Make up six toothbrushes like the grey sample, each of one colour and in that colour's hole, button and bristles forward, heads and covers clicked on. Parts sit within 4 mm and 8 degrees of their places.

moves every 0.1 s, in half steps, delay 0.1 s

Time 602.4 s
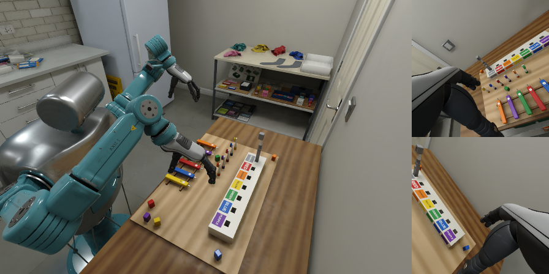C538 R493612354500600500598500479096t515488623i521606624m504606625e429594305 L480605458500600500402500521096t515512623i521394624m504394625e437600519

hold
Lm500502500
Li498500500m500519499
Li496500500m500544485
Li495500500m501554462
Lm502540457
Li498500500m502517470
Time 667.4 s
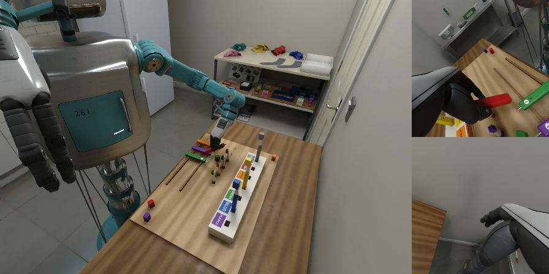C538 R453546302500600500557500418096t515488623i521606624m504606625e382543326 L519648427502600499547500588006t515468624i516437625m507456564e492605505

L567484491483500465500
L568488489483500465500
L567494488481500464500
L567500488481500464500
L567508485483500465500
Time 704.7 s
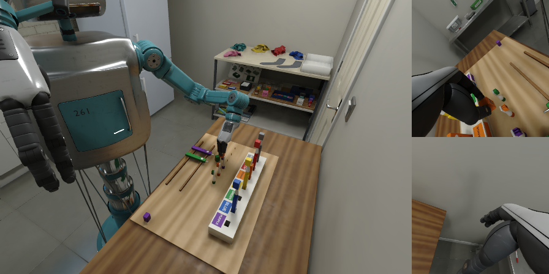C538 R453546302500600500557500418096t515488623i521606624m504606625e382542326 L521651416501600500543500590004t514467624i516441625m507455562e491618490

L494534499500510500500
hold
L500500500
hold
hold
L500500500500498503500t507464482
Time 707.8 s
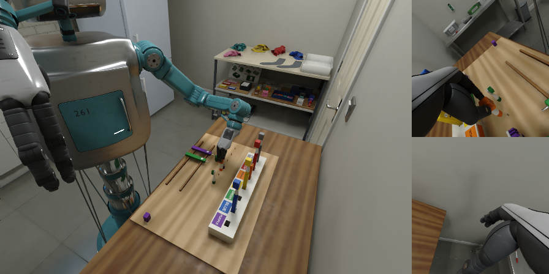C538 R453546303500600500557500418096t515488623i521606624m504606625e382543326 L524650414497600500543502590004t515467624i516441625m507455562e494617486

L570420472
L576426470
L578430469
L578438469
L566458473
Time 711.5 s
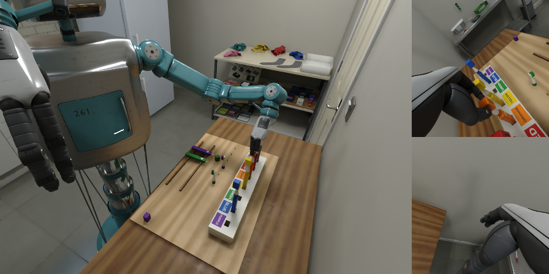C538 R453546302500600500557500418096t515488623i521606624m504606625e382543326 L551633404498600499543501590008t514470624i515439625m507455562e512603467

L500498500t500502500i500497500
L498482501t501507500i500492500m500500502
L495466504501500502500t501506500m500501507
L484468515503500508500m500501505
L471484531507502512500i500499500m500500506e498494530
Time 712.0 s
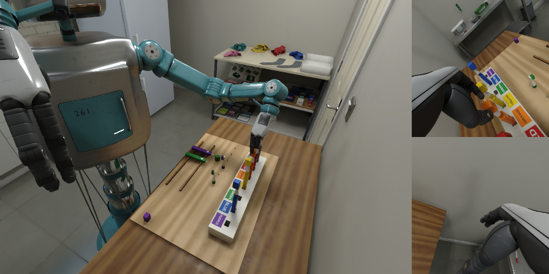C538 R453546302500600500557500418096t515488623i521606624m504606625e382543326 L549628405496600501543501590018t515476624i515431625m507456568e513601468

L453512550509502518500m500500502e490500552
L440534563511502524500t500500501m500500502e480508565
L434548568513500526500m500500502e476504573
L434556565513502526500e474504567
L436558564513502526500m500500502
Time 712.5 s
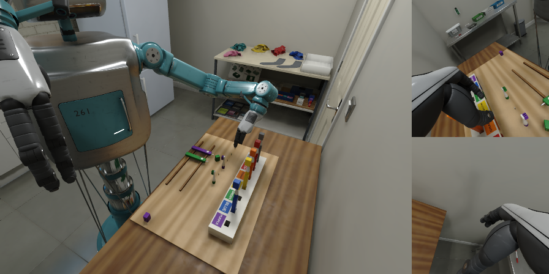C538 R453546302500600500557500418096t515488623i521606624m504606625e382542326 L533637421477597511544500590018t515476625i515430625m507456571e508602484

L439562564513502526500m499500502
L439564564513502526500
L437564563514502527500m500500502
L439564561514502527500
L440566560514502524500e476500531
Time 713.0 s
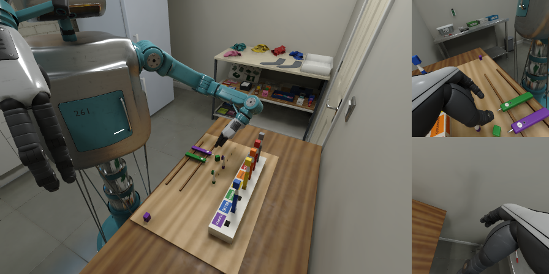C538 R453546302500600500557500418096t515488623i521606624m504606625e382543326 L518651437457588521545500589018t515476625i515430625m506456574e501606493

L440570560513502523500e481498528
L444568558513502523500
L456558545511500520500
L472544530507500515500
L487524513
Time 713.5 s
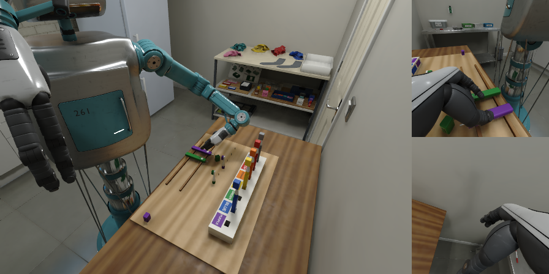C538 R453546302500600500557500418096t515488623i521606624m504606625e382543326 L503668452440574531546500589018t515476625i515430625m506456574e495609498

L495508504501502502500
hold
hold
L502516499
L502530499503500500500t501496500i500503500
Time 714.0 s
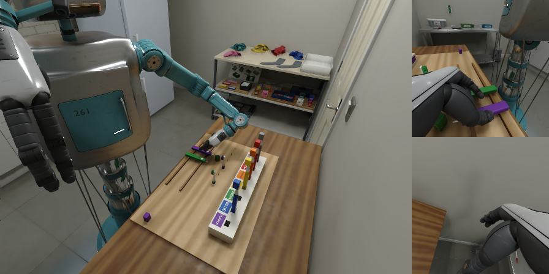C538 R453546302500600500557500418096t515488623i521606624m504606625e382542326 L503670453440573532547500588018t515476625i515430625m506456574e494610497

L502536499t501494500i500505500
L500530500t500494500i500505500
L500520500t500495500i500505500
Lt500495500i500505500
Lt500499499i500501499
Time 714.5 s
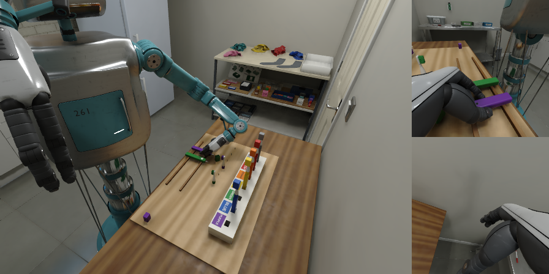C538 R453546302500600500557500418096t515488623i521606624m504606625e382542326 L503677452440573533547499588009t516470625i515436626m506456574e494613493

L499498498t500493498i501507498m500500499
L499482496496500495500t501487496i502513496m500500497
L497462487494500489500t501483494i502517494
L496450463489500480500m500500497
L491446438485500471500t502483495m500500497
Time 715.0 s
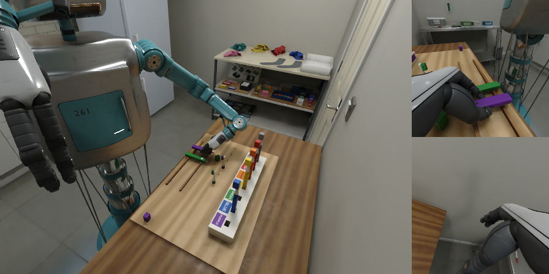C538 R453546302500600500557500418096t515488623i521606624m504606625e382542326 L503670449446579529547499588006t515468624i515438625m507456571e493610498

L493450421481500467500i503516495m500500497
L496456414481500467500m500500497
L500464410481498467500
L502468409481498467500m500500497
L503472408481500467500
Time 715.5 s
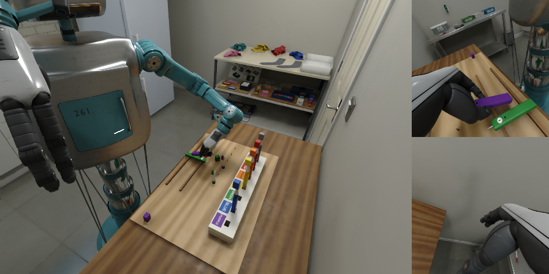C538 R453546302500600500557500418096t515488623i521606624m504606625e382542326 L503661428471594516546499589006t515468624i516437625m507456567e493609500

L506474408483500465500m500500497
L509478409483500465500
L509480409481500467500m500499498
L512480409480500465500
L515482409480500465500
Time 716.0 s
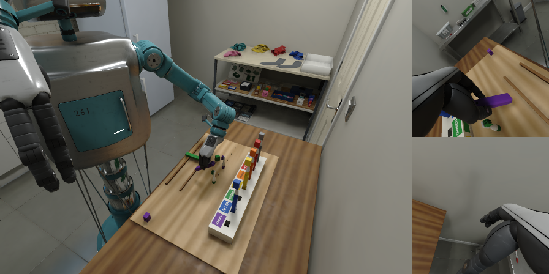C538 R453546302500600500557500418096t515488623i521606624m504606625e382542326 L506654400505600499546499589007t515468624i516437625m507455563e496614488

L516486408480500465500
L519488408481500467500
L520490410483500465500e491530438
L523492410481500464500
L526496410480500465500
